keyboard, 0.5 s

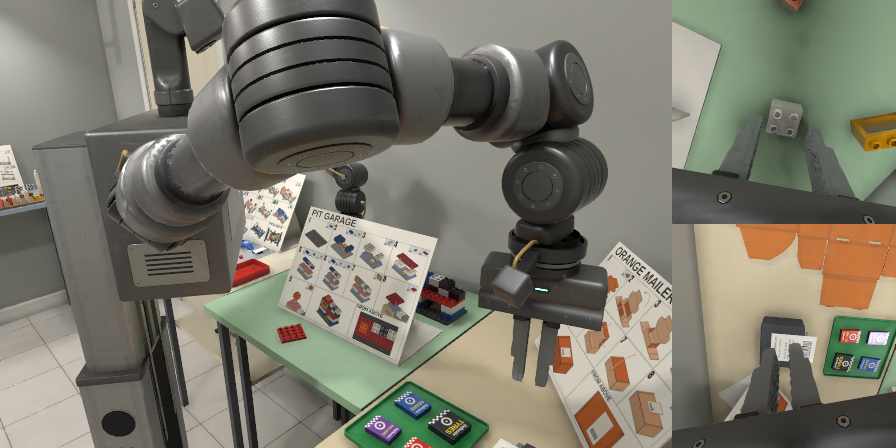R 196 316 417, -1 100 0, -89 0 46, 12. L 30 604 1343, 0 100 0, 52 0 86, 41. Base. Camera 652, -1 33 94, 100 4 0

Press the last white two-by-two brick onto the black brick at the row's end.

L> f28 x40
